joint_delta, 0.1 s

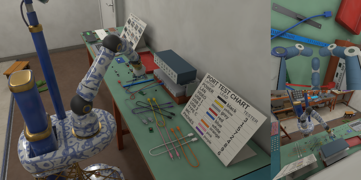R joints -22 36 18 100 -4 13 45, 538 377 871, 35 42 -84, 94 -21 28, 16, tips 0 -16 133, 14 8 132, -14 8 132. Torso joints 474. Base. Camera 26 -916 1722, 27 77 -57, 94 -35 -3

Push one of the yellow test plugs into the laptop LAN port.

R751521711547443538343501i500500501m499501500 B500500500
